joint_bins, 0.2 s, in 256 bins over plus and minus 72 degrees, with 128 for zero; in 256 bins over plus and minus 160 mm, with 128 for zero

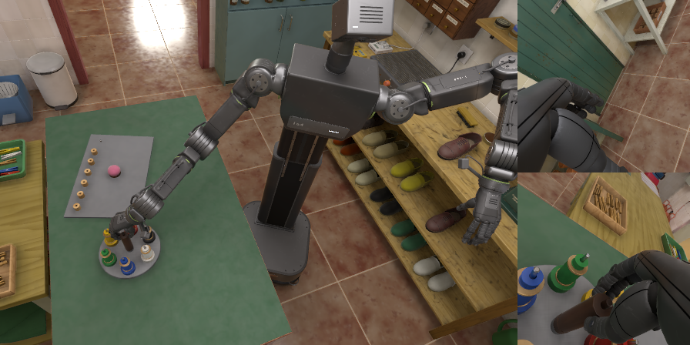R joints 18 31 6 75 -5 -80 62, 499 -539 119, 0 0 -100, 27 -96 0, 21, tips 13 23 105, 21 56 106, 6 57 106, -8 35 47, -18 35 43. L joints 32 123 -31 126 101 -43 23, 394 410 443, 0 0 -100, -100 0 0, 81, tips 13 10 103, 18 -89 104, 3 -90 105, -11 -90 102, -24 -88 86. Torso joints 925. Base. Camera 920 -145 1156, -61 -1 -79, -18 98 12

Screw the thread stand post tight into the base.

127 129 128 128 130 130 126 69 128 122 129 128 132 129 128 131 129 128 127 129 128 128 128 128 128 128 128 128 128 128 255 128 128 128 128 128 128 128 128 128 128 128 128 128 128 128 128 128 128 128
